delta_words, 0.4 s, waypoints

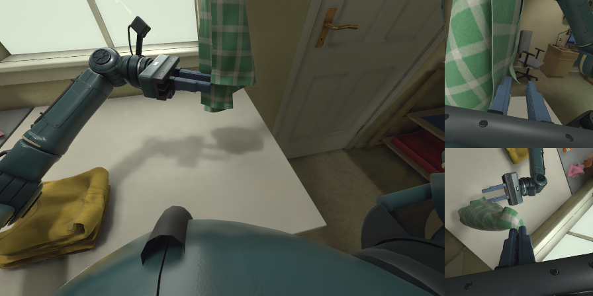R -4 -65 413, -50 87 -3, -86 -49 11, 2. L -34 183 349, 99 10 -12, -12 -1 -99, 24. Base. Head -14 48. Camera 1225, 0 75 66, 100 0 0

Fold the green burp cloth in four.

R right 0 open 1 L down 9 away 1 tipaway 0 B500500500
